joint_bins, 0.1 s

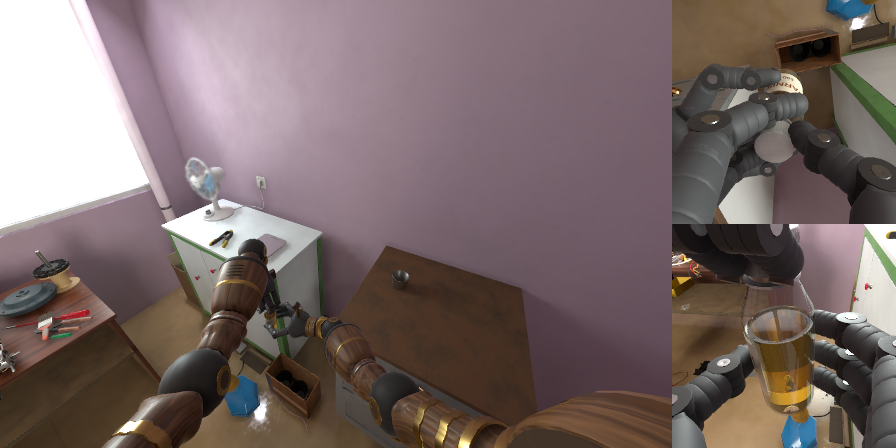R joints 34 -9 29 92 -49 -27, 707 62 50, 52 84 -17, 85 -53 0, 35, tips 0 -27 145, 23 24 146, 0 26 146, -23 26 146. L joints 54 -15 39 -9 -94 -140, 707 74 127, 0 0 -100, 88 47 0, 16, tips 0 12 143, 23 5 141, 0 -22 146, -23 -18 146. Torso joints 922. Head -15 32. Camera 138 -23 777, 82 -22 -52, -26 -97 0

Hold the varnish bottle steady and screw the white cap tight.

128 128 128 128 128 128 41 128 128 128 128 128 128 128 128 128 128 128 128 129 128 125 128 130 105 3 128 128 128 128 128 128 128 128 128 128 128 128 128 128 128
